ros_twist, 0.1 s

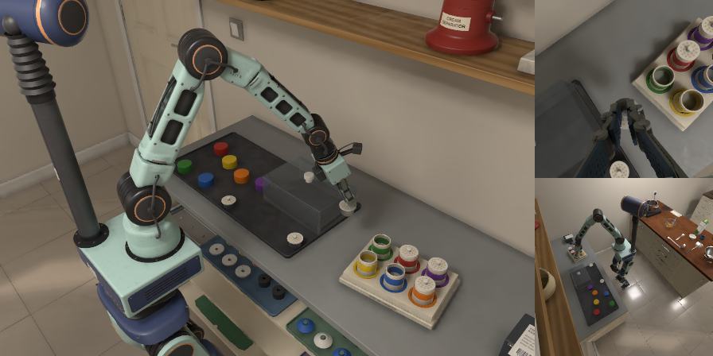R 551 -194 997, 38 -14 -91, -36 -93 0, 11. Base. Camera -310 -869 1865, 52 62 -59, 75 -66 -5

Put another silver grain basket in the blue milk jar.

twist: {linear: {x: -0.060, y: -0.275, z: -0.033}, angular: {x: 0.00, y: 0.01, z: -0.50}}
gripper: {position: 0.000}
cmd_vel: {linear: {x: 0.000, y: 0.000}, angular: {z: 0.00}}
